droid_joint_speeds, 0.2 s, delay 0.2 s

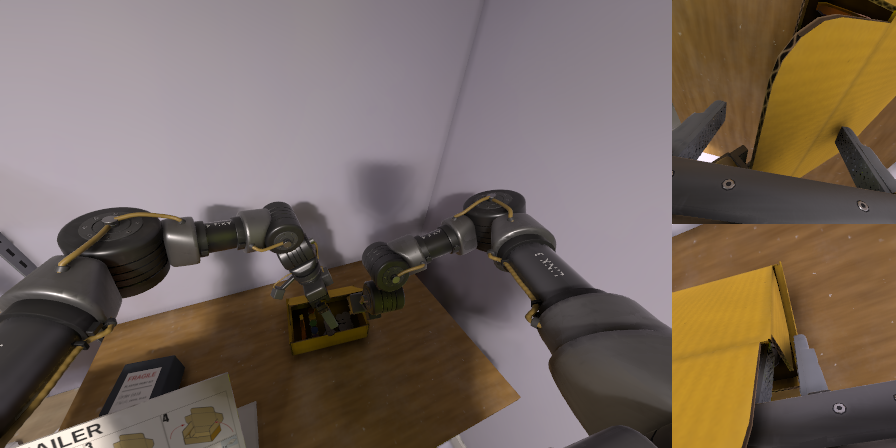R joints 89 30 -113 120 -69 -44 0, 526 -209 958, 51 -1 -86, -3 -100 -1, 22. L joints 94 -4 -104 77 -60 16 86, 508 -98 1016, -12 -31 -94, 99 1 -13, 109. Torso joints 832. Base. Camera 140 -23 1547, 79 -22 -57, -26 -97 0

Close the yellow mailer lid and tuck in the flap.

[0.34, 0.35, -0.20, 0.22, 0.25, 0.20, -0.26, 0.87, 0.00, -0.03, -0.01, -0.05, 0.00, 0.02, -0.02, 0.01, 0.002, 0.000, 0.000, 0.00]
